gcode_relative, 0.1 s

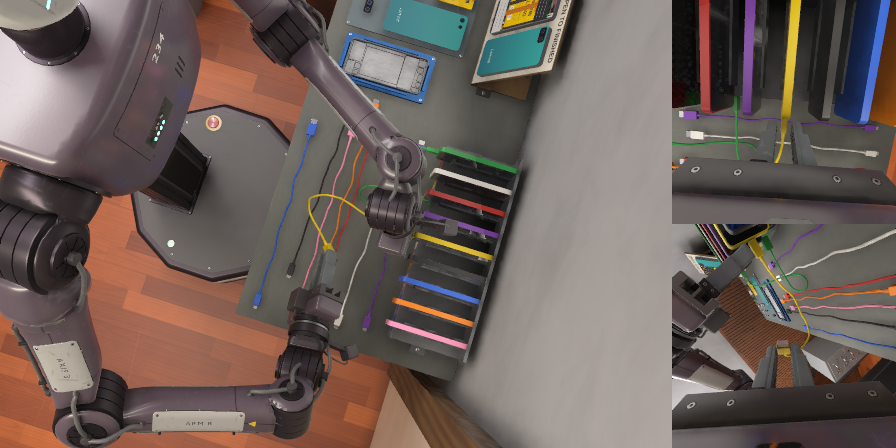R 389 -121 163, -9 91 -41, -40 -41 -82, 16. L 510 -25 119, 21 0 -98, 1 -100 0, 17. Base. Camera 429 -171 1334, -4 10 -99, 95 31 0

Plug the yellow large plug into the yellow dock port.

T1 G91 G1 X0.2 Y14.7 Z0.2 A0.0 B0.0 C0.0 S0.0
T2 G91 G1 X-7.3 Y9.7 Z10.3 A-2.1 B-2.7 C-1.3 S22.8
